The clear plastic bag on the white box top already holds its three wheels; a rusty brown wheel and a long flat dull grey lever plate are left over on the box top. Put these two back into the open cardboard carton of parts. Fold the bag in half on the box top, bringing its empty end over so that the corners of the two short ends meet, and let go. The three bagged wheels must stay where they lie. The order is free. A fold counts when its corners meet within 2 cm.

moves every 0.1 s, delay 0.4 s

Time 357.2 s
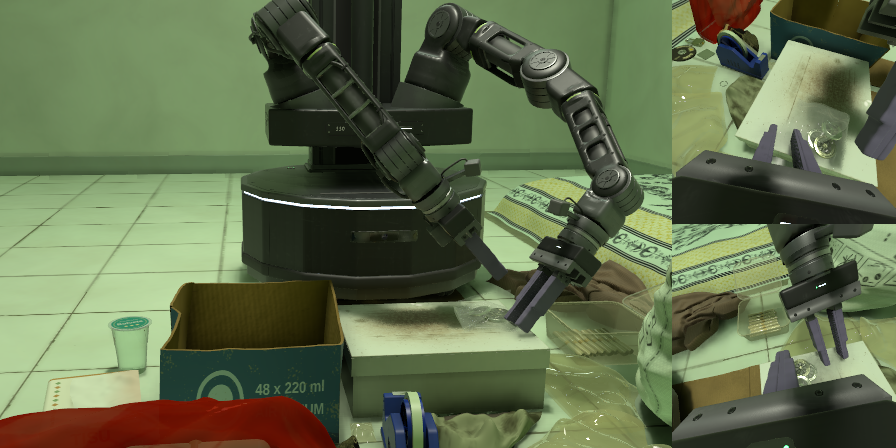C513 R570586550566575508512500401000e477481588 L571601528439576478474506596025e602506615

R503518501
R506516506
R507512507
R508510508
R508510508
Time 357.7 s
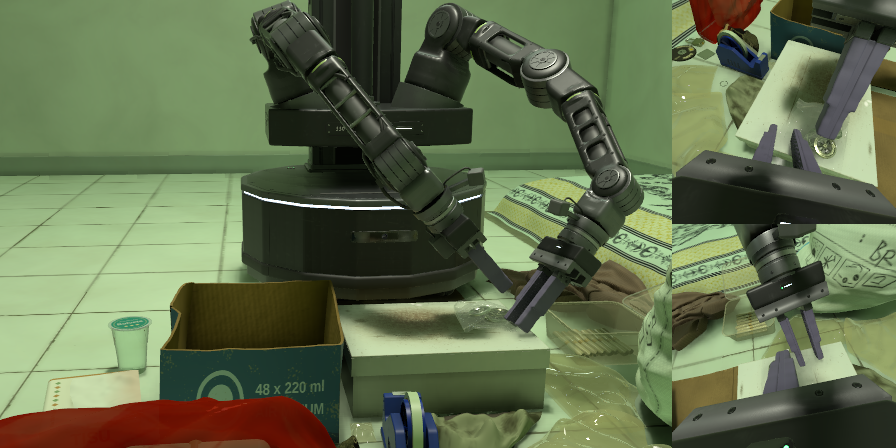C513 R570590540566575508512500401000e483491590 L571601528439576478474506596025e602506615

R507510507
R505508505
R503505503
hold
hold
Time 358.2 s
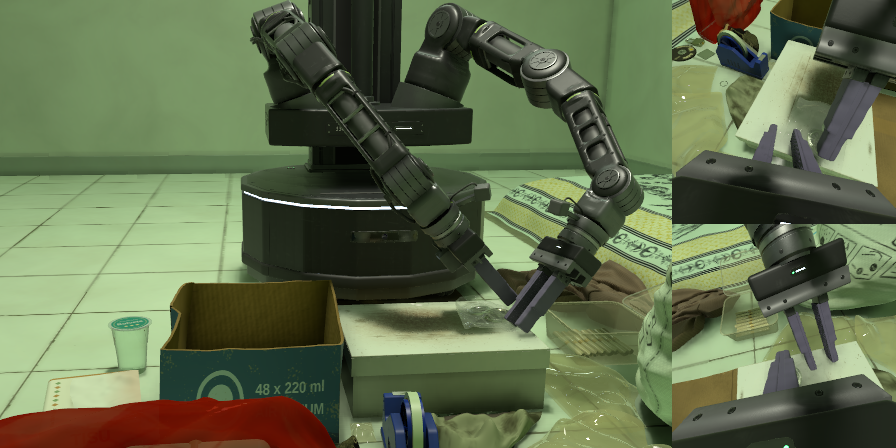C513 R574596544566575508512500401000e485495591 L571601528439576478474506596025e602506615

hold
hold
hold
hold
hold
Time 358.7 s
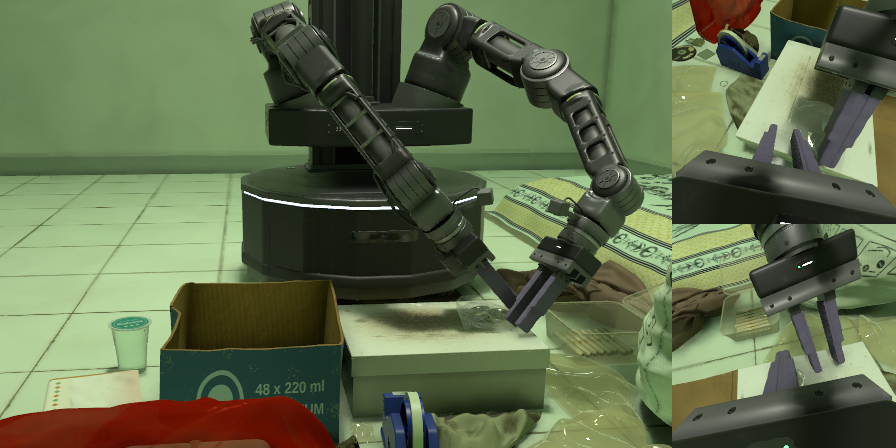C513 R575598545566575508512500401000e486497591 L571601528439576478474506596025e602506615

hold
hold
hold
hold
hold
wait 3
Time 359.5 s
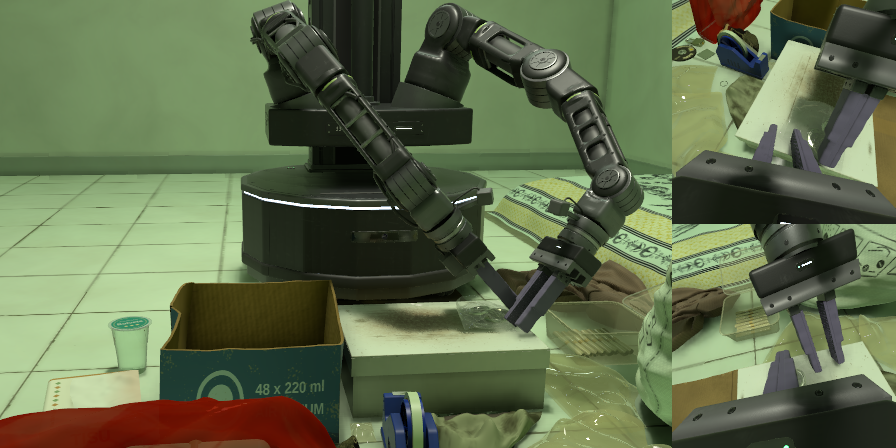C513 R575598545566575508512500401000e486496591 L571601528439576478474506596025e602506615

hold
hold
hold
hold
hold
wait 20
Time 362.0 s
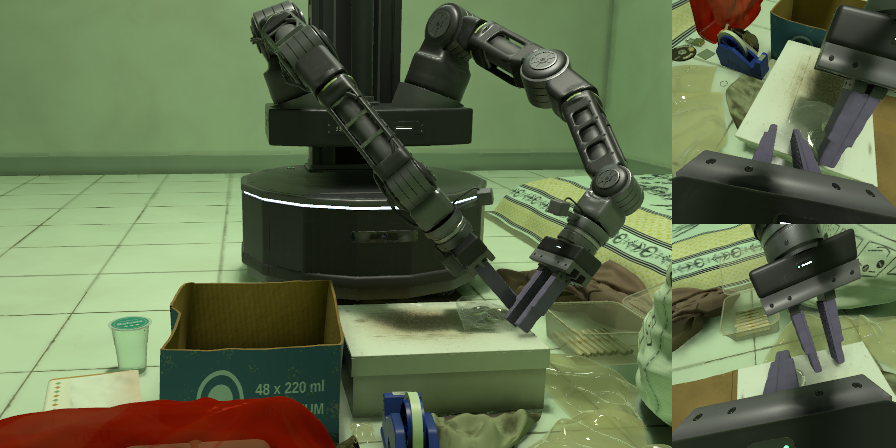C513 R575598545566575508512500401000e486496591 L571601528439576478474506596025e602506615

hold
hold
hold
hold
hold
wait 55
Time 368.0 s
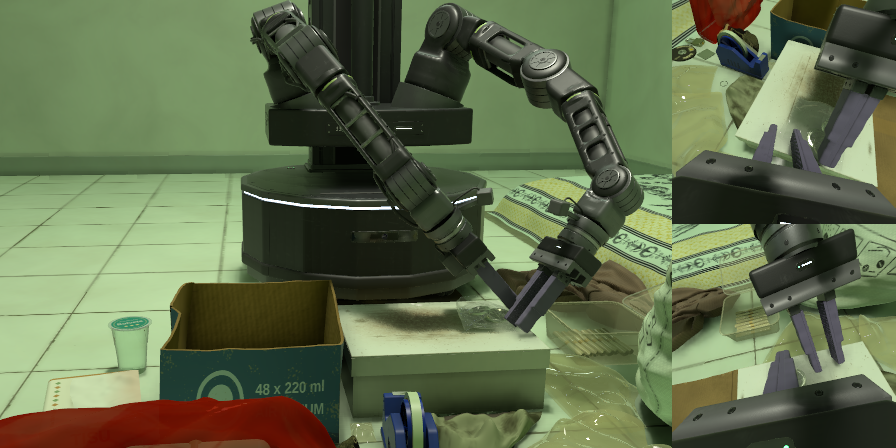C513 R575598545566575508512500401000e486496591 L571601528439576478474506596025e602506615

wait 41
R500501504
R499501507
R499501508
R500501508
R501502508
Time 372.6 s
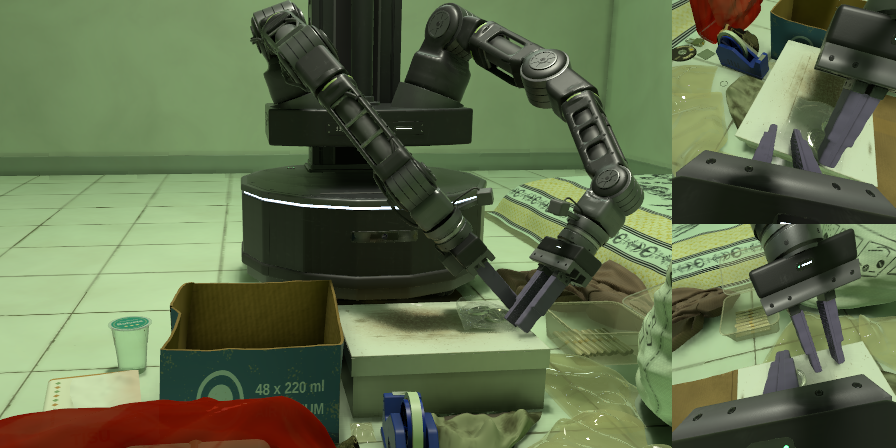C513 R575598545566575508512500401000e486496591 L571601528439576478474506596025e602506615

R502504507
R502504507
R502504506
R501504504
R501505503
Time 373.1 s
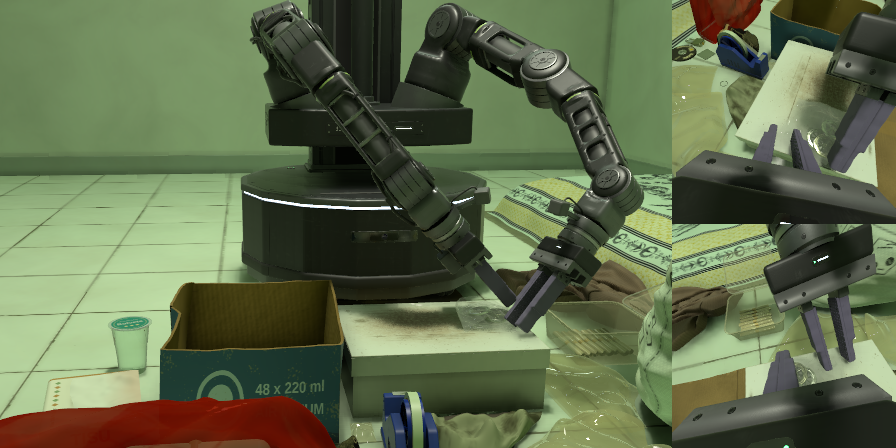C513 R575598550566575508512500401000e484494590 L571601528439576478474506596025e602506615

hold
hold
hold
hold
hold
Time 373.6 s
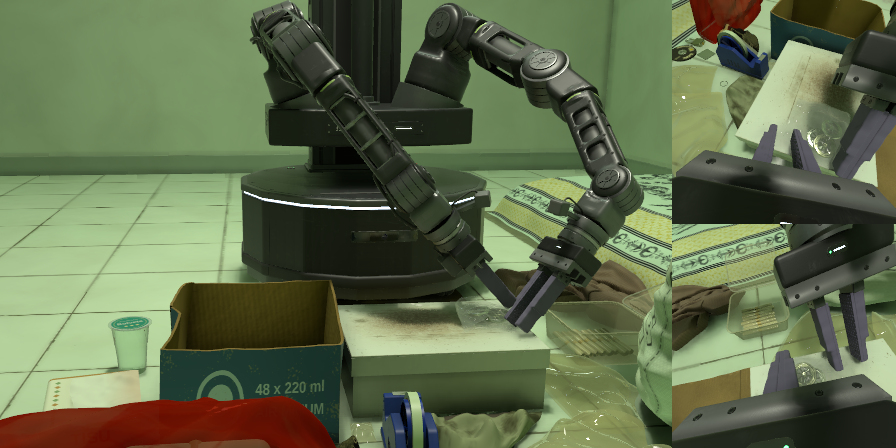C513 R575600552566575508512500401000e484494590 L571601528439576478474506596025e602506615

hold
hold
hold
hold
hold
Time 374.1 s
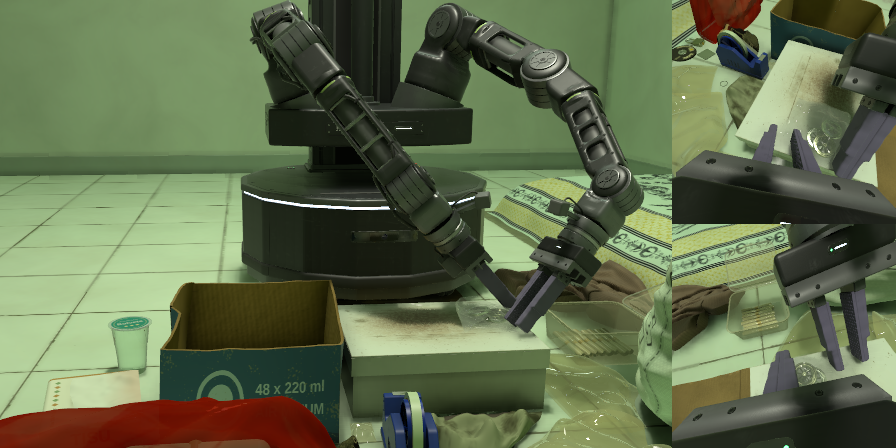C513 R575600552566575508512500401000e484495590 L571601528439576478474507596025e602506615

hold
hold
hold
hold
hold
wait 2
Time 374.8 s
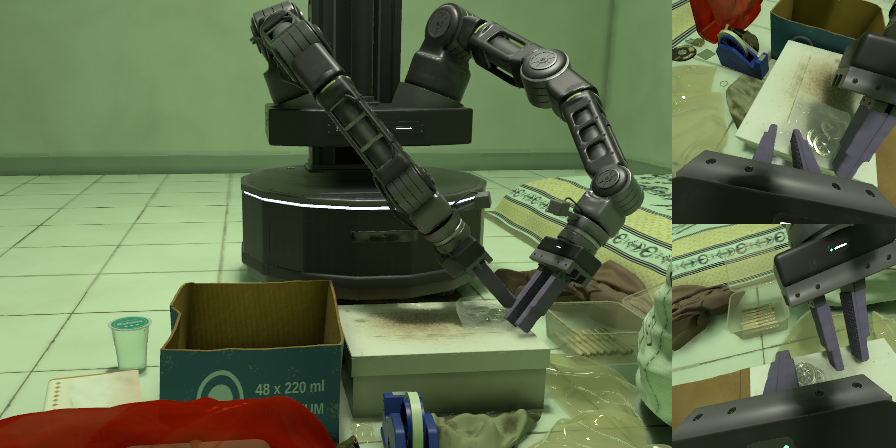C513 R575600552566575508512500401000e484495590 L571601528439576478474507596025e602506615

hold
hold
hold
hold
hold
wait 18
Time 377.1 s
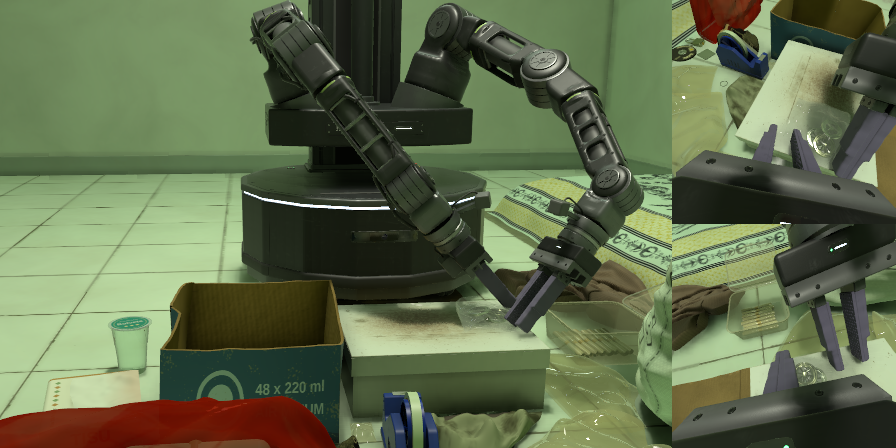C513 R575600552566575508512500401000e484495590 L571601528439576478474507596025e602506615

hold
hold
hold
hold
hold
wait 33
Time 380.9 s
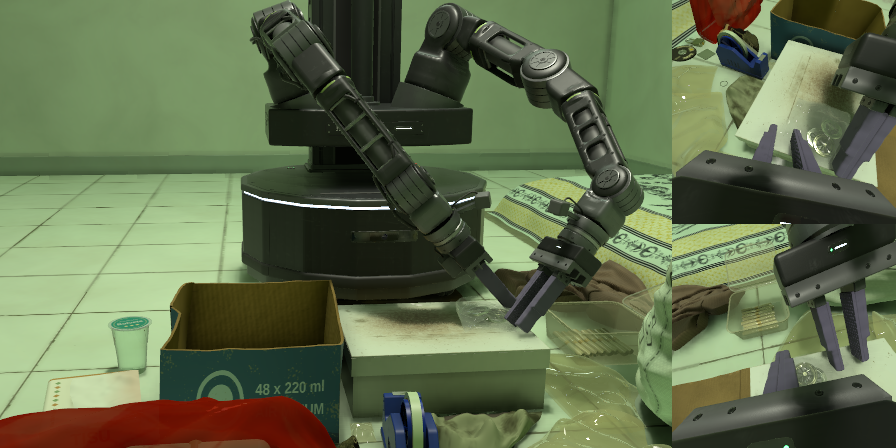C513 R575600552566575508512500401000e484495590 L571601528439576478474507596025e602506615

hold
hold
hold
hold
hold
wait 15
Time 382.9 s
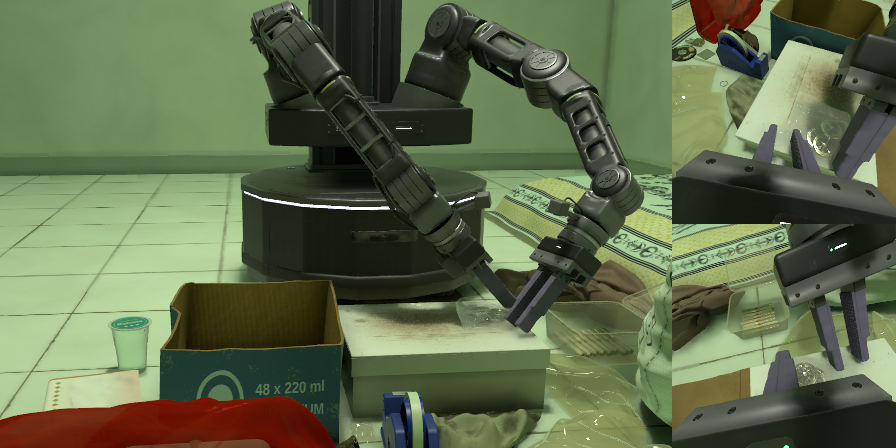C513 R575600552566575508512500401000e484495590 L571601528439576478474507596025e602506615

hold
hold
hold
hold
hold
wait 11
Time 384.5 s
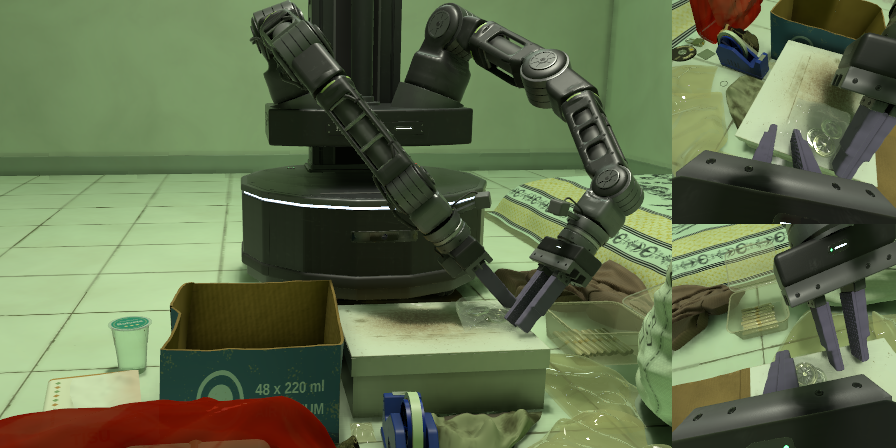C513 R575600552566575508512500401000e484495590 L571601528439576478474507596025e602506615

hold
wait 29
R499493500
R498486499
R498486491e495494498
R498491485e500503500
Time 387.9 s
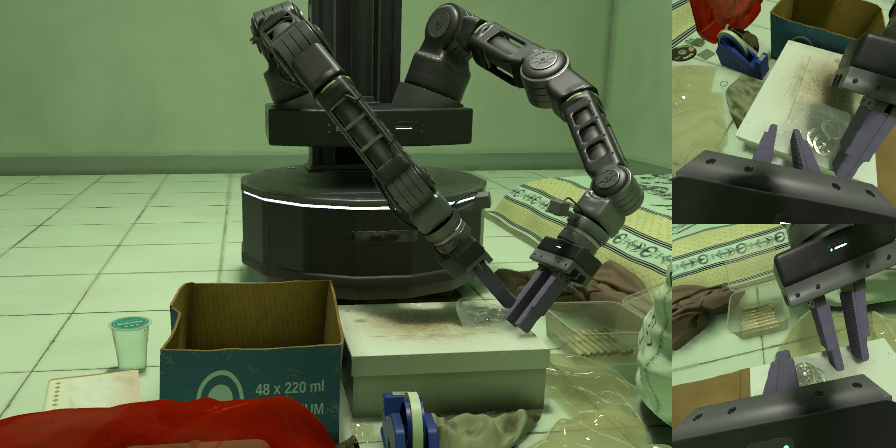C513 R575600552566575508512500401000e484495590 L571601528439576478474507596025e602506615

R498496480
R499501481
R499506487
R500509494
R500509498
